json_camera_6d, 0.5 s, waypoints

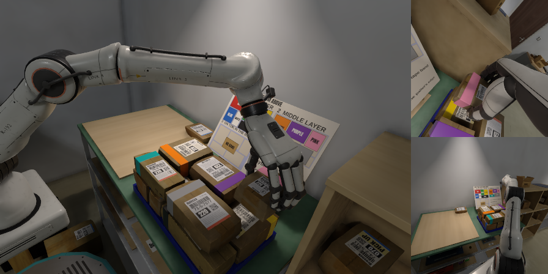R 163 128 587, -11 86 50, 64 44 -63, 95, tips 21 7 177, 29 123 178, 6 124 178, -17 124 173, -39 123 155. Base. Camera 625, 8 -86 -51
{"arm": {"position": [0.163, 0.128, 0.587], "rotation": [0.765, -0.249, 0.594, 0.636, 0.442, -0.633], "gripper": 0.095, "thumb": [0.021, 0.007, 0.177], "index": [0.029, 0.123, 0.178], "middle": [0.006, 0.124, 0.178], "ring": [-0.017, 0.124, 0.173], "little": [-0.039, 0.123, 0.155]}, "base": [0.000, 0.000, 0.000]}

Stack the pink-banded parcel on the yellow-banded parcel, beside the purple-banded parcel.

{"arm": {"position": [0.162, 0.151, 0.601], "rotation": [0.764, -0.248, 0.595, 0.636, 0.443, -0.632], "gripper": 0.081, "thumb": [0.021, 0.028, 0.177], "index": [0.030, 0.111, 0.178], "middle": [0.006, 0.118, 0.178], "ring": [-0.017, 0.123, 0.173], "little": [-0.039, 0.119, 0.156]}, "base": [0.001, 0.000, -0.001]}
